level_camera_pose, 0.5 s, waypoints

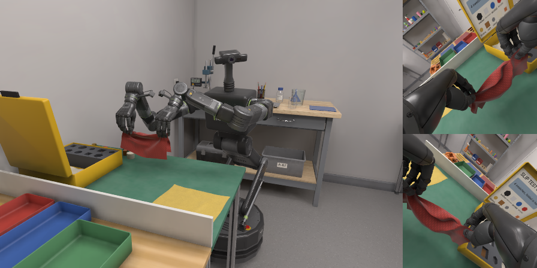R -335 340 1162, 3 100 -6, -21 -5 -98, 0, tips 17 37 123, 23 52 126, 3 52 125, -13 47 122, -27 49 109. L -178 340 1117, -11 99 1, 50 5 86, 0, tips 15 -40 123, 21 -54 126, 4 -52 124, -12 -47 122, -28 -49 109. Base. Camera 1307, 1 29 96, 100 -2 0
R416585541503600494479495402000t500500500i500500500m500500500r500500500l500500500 L455585529489599501550505586000t500500500i500500500m500500500r500500500l500500500 B500500500

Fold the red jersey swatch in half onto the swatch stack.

R411578539499600493480493402000t500517494i498488495m501494497 L451578530485599500549507587000t502483493i499513495m500503499
